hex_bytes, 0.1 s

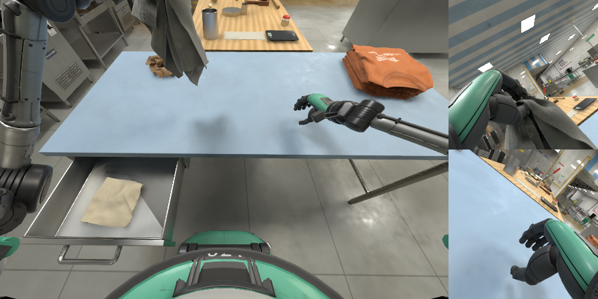R 296 412 437, -13 94 33, -13 -35 93, 45, tips 15 17 124, 21 77 125, 4 77 126, -13 77 122, -28 79 109. L -129 49 462, 37 51 78, -22 86 -46, 1, tips 16 -43 122, 22 -59 125, 5 -58 125, -13 -54 121, -27 -56 109. Base. Head 0 48. Camera 1265, 0 83 55, 100 0 0

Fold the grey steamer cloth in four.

8008008008008008008638008008008008008008008008008008008008008008008547EE80680580D80BFFF800800800800800800800800800800800800800800800800800800800800
